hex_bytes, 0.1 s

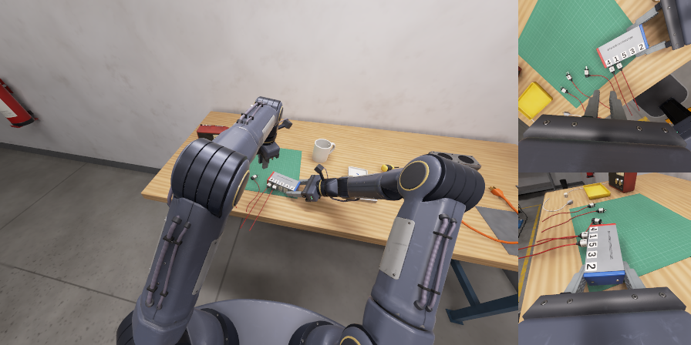R 144 616 524, -74 52 43, 49 -1 87, 60. L 15 467 520, -4 99 14, 48 14 -86, 18. Camera 635, 0 71 71, 100 0 0

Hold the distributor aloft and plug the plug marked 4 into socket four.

7F78007FE80080080052A8027FB8017FC7AF8A6D65
